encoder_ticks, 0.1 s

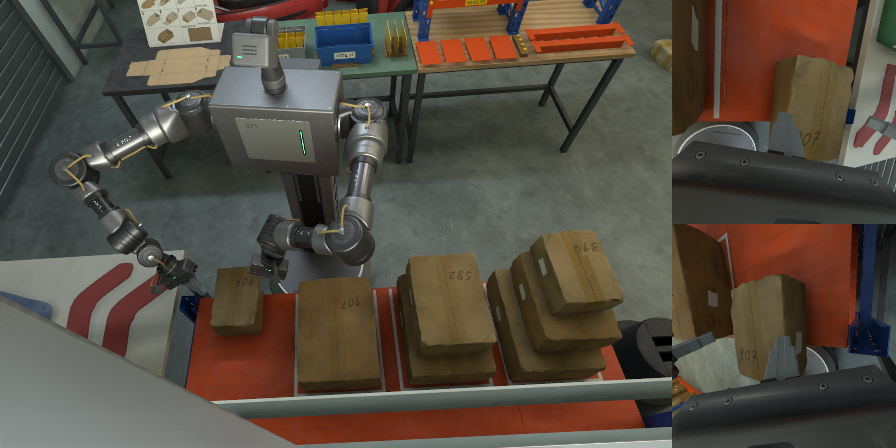R joints 86 55 -116 111 -30 1 -55, 488 -237 141, 17 55 -82, 30 -82 -49, 0. L joints 86 3 -111 111 -58 -36 18, 454 -38 143, 35 -30 -89, 6 -94 34, 0. Torso joints 829. Base. Camera 928 333 1318, -53 -12 -84, -14 99 -6
3024,2675,731,3309,1705,2055,1423,0,3031,2087,786,3316,1388,1641,2257,0,829,0,0,2048

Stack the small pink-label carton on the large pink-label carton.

2989,2663,729,3283,1729,2050,1400,0,2998,2090,772,3289,1420,1624,2208,0,829,0,0,2048
